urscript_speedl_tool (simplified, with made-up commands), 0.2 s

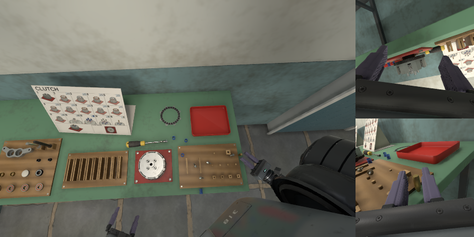R 354 865 119, -74 -1 67, 67 0 74, 27. L -240 874 -148, 16 49 85, -81 -43 40, 94. Base. Head -39 69. Camera 1666, 0 93 36, 100 0 0

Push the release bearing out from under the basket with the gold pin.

right: speedl(in_tool([-0.002, 0.000, 0.048, 0.00, -0.01, -0.01]), a=5)
right: rq_move(181)
left: speedl(in_tool([0.000, 0.000, 0.000, 0.00, 0.00, 0.00]), a=5)
left: rq_move(1)
set_base([0.000, 0.000, 0.00])
set_head([0.00, 0.00])
